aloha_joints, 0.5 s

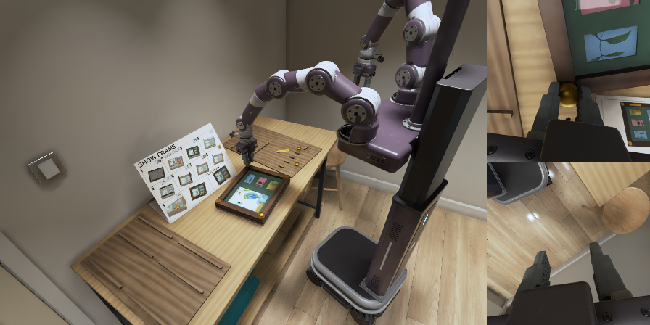R joints 18 8 8 134 1 28 -98, 314 -268 317, 1 0 -100, 98 -18 1, 50. L joints 17 59 33 52 0 35 163, 519 333 77, 0 0 -100, -1 100 0, 24. Torso joints 839. Base. Camera -336 969 870, 65 -46 -60, -63 -77 -9
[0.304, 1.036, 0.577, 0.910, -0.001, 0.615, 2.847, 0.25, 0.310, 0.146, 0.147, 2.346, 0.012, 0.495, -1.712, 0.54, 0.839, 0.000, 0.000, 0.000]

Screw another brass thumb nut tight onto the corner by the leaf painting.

[0.303, 1.098, 0.548, 0.861, -0.001, 0.628, 2.848, 0.16, 0.310, 0.146, 0.147, 2.346, 0.012, 0.495, -1.712, 0.54, 0.839, 0.000, 0.000, 0.000]
